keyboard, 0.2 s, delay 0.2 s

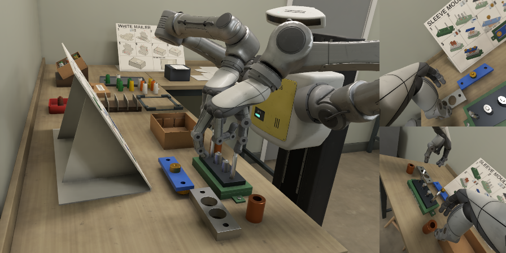R 102 288 836, 0 100 0, -64 0 -77, 42, tips 14 22 134, 26 80 135, 7 80 135, -11 44 71. L 83 258 586, 0 100 2, 94 -1 35, 59, tips 12 -13 134, 26 -88 135, 7 -88 135, -11 -44 71. Base. Camera 388, 3 35 94, 100 -8 0

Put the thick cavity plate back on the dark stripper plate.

R> x1 L> a1 f21 s9
